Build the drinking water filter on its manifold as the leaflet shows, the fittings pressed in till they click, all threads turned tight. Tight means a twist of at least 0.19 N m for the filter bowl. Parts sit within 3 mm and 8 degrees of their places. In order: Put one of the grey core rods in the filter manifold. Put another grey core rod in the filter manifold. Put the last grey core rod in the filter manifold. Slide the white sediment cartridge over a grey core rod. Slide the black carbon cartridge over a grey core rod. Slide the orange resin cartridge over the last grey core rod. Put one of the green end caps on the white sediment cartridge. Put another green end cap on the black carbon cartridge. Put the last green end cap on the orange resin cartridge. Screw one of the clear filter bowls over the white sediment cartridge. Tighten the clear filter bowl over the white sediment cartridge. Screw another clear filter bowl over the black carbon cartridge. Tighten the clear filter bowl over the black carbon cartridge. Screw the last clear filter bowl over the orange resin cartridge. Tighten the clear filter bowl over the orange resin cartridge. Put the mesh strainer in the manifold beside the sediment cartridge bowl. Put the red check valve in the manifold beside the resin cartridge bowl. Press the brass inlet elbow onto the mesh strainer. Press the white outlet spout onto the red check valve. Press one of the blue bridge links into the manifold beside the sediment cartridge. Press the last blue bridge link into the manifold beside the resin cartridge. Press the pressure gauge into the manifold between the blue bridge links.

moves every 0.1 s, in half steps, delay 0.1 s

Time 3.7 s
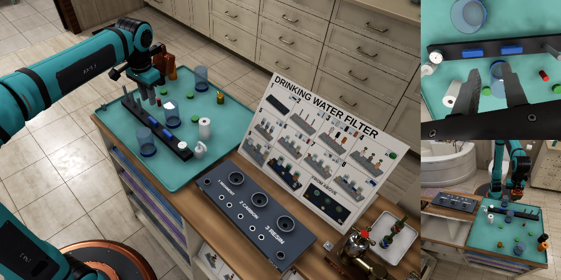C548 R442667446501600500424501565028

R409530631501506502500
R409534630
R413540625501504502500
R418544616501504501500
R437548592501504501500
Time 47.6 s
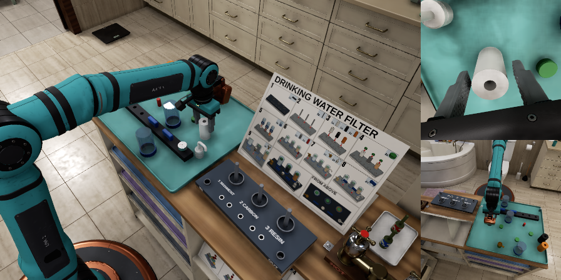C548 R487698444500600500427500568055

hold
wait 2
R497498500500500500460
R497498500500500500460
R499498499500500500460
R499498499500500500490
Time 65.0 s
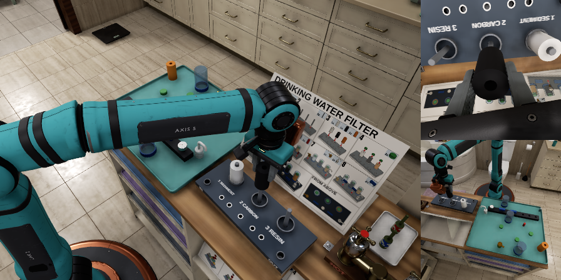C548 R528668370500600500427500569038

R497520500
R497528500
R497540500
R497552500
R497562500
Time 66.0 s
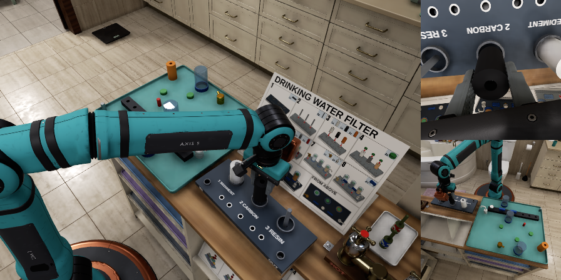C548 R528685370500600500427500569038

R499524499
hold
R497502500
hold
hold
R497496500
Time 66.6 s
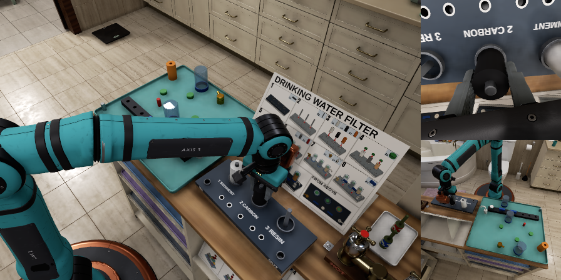C548 R528691370500600500427500569038

hold
hold
hold
R499498499500500500518
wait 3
R497488500
R497464500
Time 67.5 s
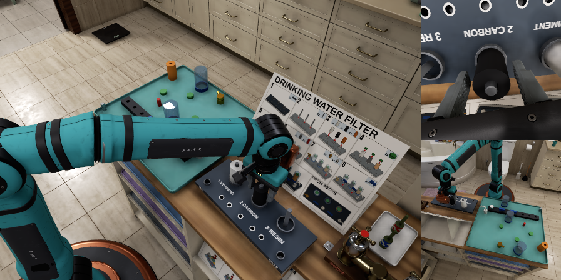C548 R528691370500600500427500569056

R494440503
R493420507
R484416524
R473422553
R456438585
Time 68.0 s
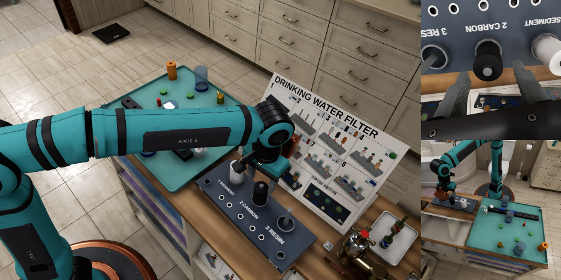C548 R527680371500600500427500569056

R444458613
R434476631
R432490641
R431498645
R429504646
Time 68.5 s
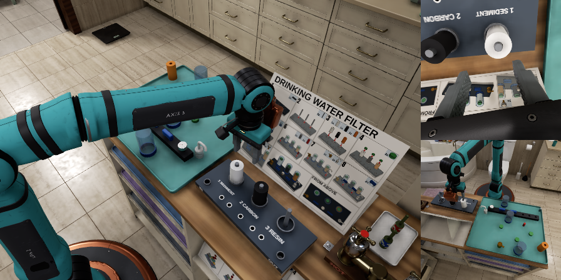C548 R517674393500600500427501569056

R428506648
R428506648
R428506648
R428506648
R426506646
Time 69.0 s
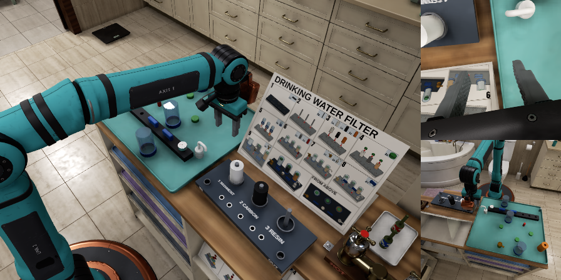C548 R504675420500600499427501569056

R426508646
R429508646
R429508646
R429506646
R428508648
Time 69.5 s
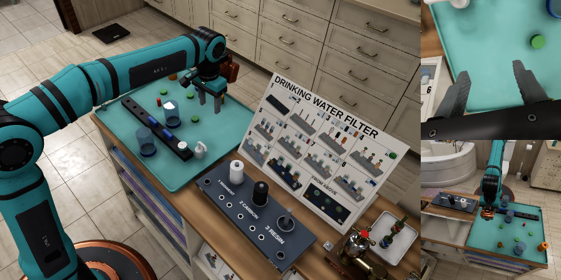C548 R491676447500600499427501569056

R428506648
R428508648
R429508646
R429508646
R429508646
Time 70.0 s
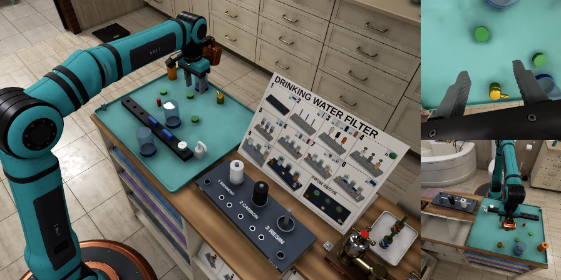C548 R478678474500600500427501569056

R429506646
R429508646
R429506646
R429508646
R431510645
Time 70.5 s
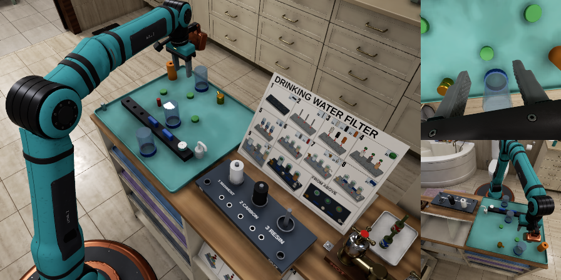C548 R465680502500600500427501569056

R431514642
R434520637
R441526621
R455532592
R470532561
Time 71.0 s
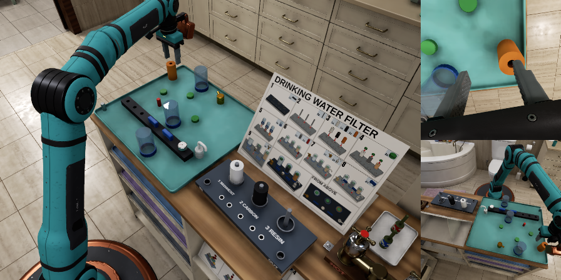C548 R453683528500600500427501569056

R483522532
hold
hold
hold
hold
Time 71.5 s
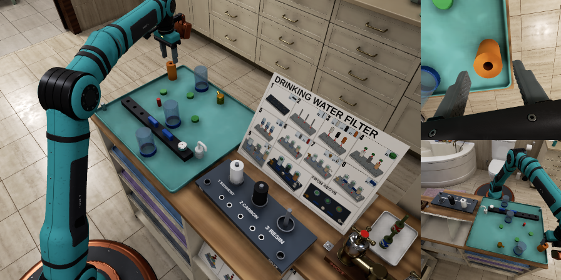C548 R450687534500600500427500569056

hold
hold
R503496497
R504496496
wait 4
R502512496
R500528494
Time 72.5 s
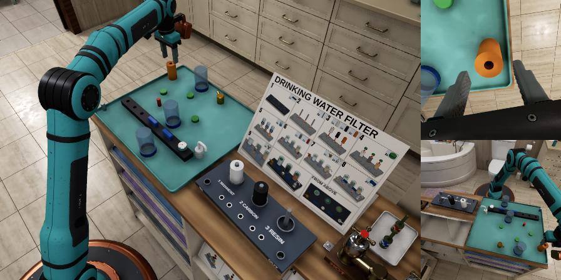C548 R451687534500600500427500569056

R500546492
R499552493
R499548493
R500540494
R500526494
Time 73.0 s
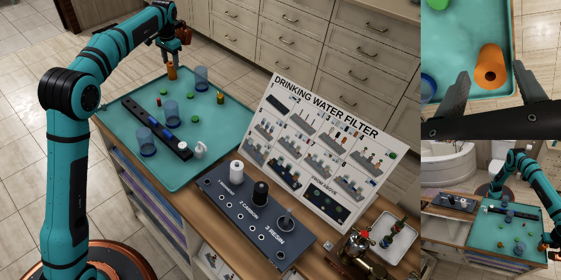C548 R451695533500600500427500569056

hold
hold
hold
hold
R501498499500500500460
R501496499500500500460
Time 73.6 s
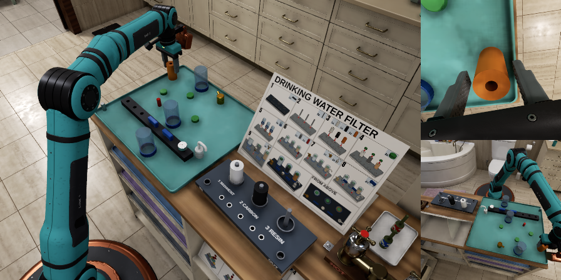C548 R451698533500600500427500569056

R501496499500500500460
R500496497500500500490
R502484496500500500490
R503462492500500500490
R512440475
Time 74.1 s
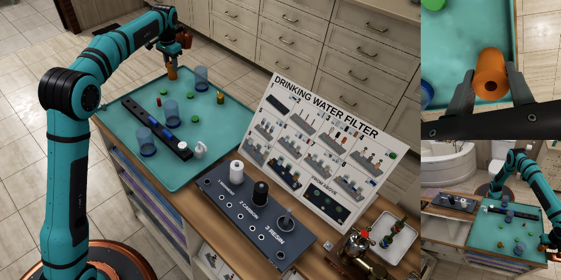C548 R451698533500600500427500569038

R526426448
R541426418
R556436390
R563448372
R568460362
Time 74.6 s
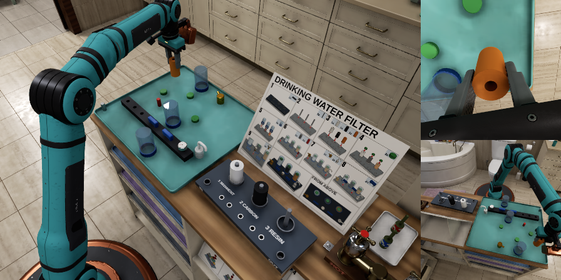C548 R457686521500600500427500569038

R569468358
R571474356
R572476355
R572476355
R572476355
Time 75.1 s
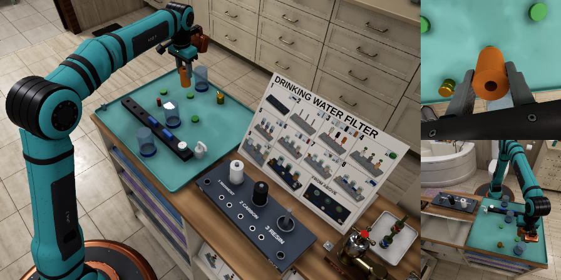C548 R470681495500600500427500569038

R572476355
R571476356
R571476356
R571476356
R571476356
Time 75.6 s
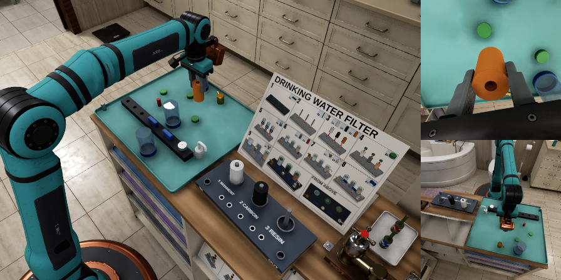C548 R483677469500600500427500569038

R569476355
R569476355
R569476355
R571476356
R571476356
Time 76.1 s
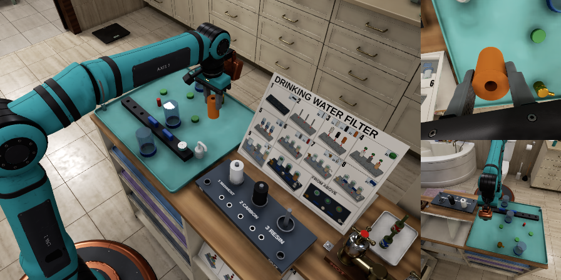C548 R497673442500600500427500569038

R571476356
R571478356
R571476356
R571476356
R571476356
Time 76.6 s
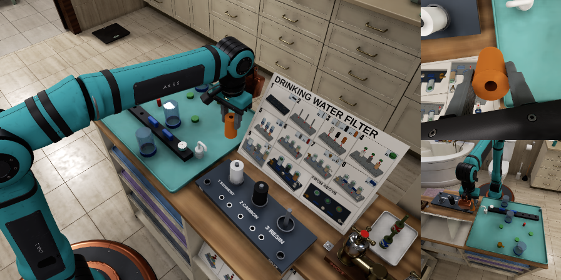C548 R510669416500600500427500569038

R571476356
R571476356
R571476356
R571476356
R571478356
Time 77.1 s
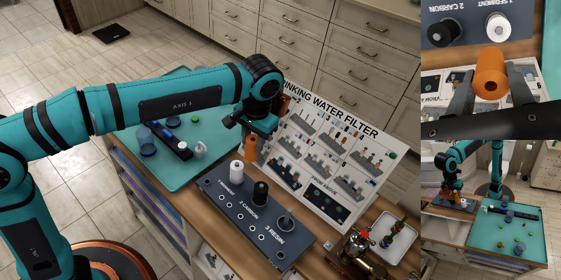C548 R523665389500600501427500569038

R571478356
R572480358
R571486359
R566494369
R556506387
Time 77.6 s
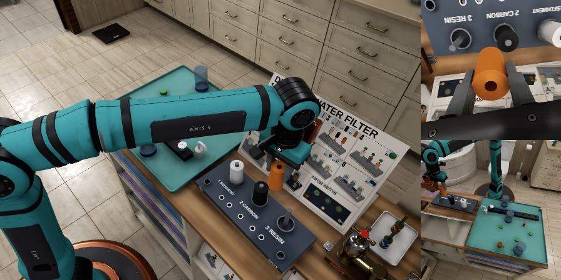C548 R537662363500600500427500569038

R541520418
R524532450
R511534473
hold
R499512496
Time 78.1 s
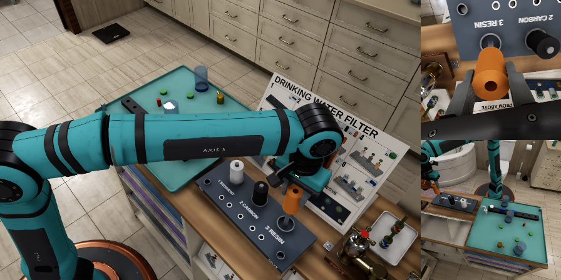C548 R543667350500600500427500569038

hold
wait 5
R496496501
hold
hold
R496500501
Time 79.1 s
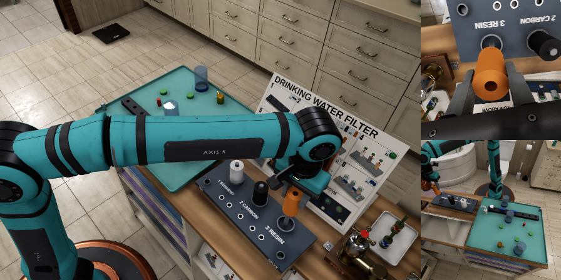C548 R543668350500600500427500569038

R497504503
R497508503
R499514501
R497520500
R497528500
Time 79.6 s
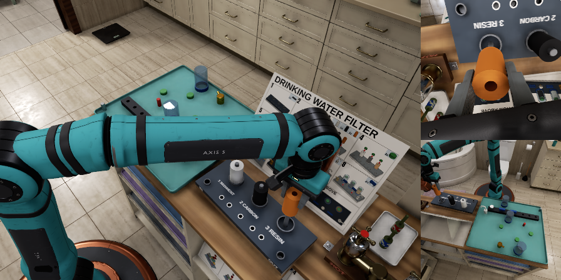C548 R543670350500600500427500569038

R497540500
R497552500
R497562500
R497566500
R497568500
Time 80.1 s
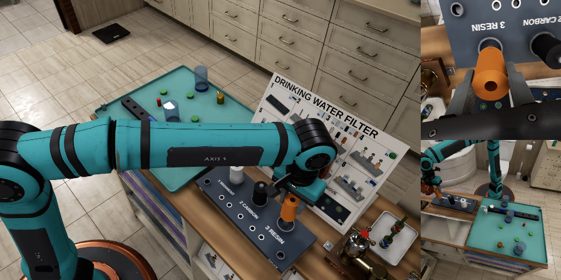C548 R543678350500600500427500569038

R497566500
R497556500
R497540500
R497522500
hold
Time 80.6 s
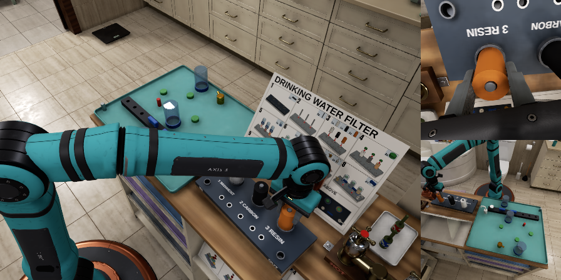C548 R543690351500600500427500569038

R499502499
hold
hold
R497496500
hold
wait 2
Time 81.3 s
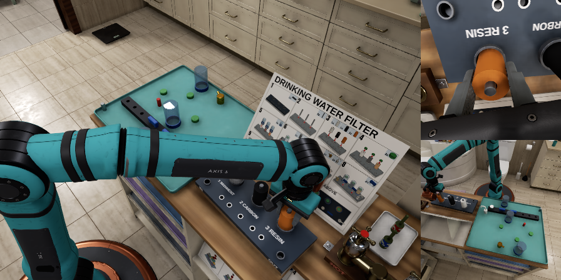C548 R543691351500600500427500569038

hold
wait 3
R497496500500500500515
hold
hold
hold
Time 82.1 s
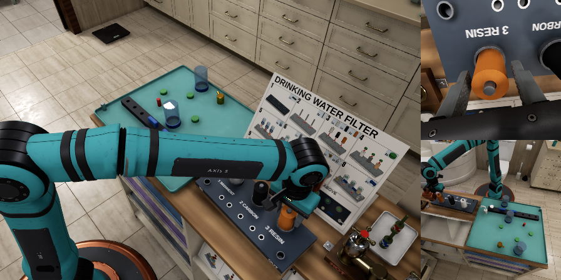C548 R543691351500600500427500569053

R499492499
R499474499
R497448500
R494422503
R490408510
R481410529
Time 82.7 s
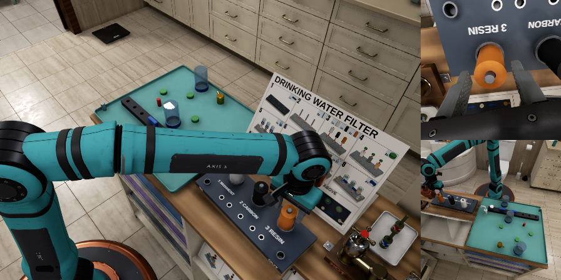C548 R543684351500600500427500569053

R467424553
R451448582
R437470606
R427492621
R423510628
